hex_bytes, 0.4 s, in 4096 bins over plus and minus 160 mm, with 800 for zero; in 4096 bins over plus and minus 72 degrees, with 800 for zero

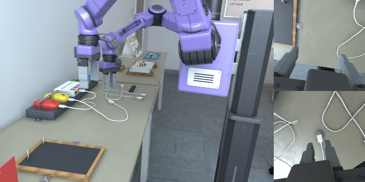R -118 331 1105, 0 100 0, 74 0 67, 27. L -152 221 790, 0 100 0, 17 0 99, 92. Base. Camera 413, 1 30 95, 100 -4 0

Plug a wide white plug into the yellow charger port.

7648009237FF7FF7F1B77800800800800800800056800800800
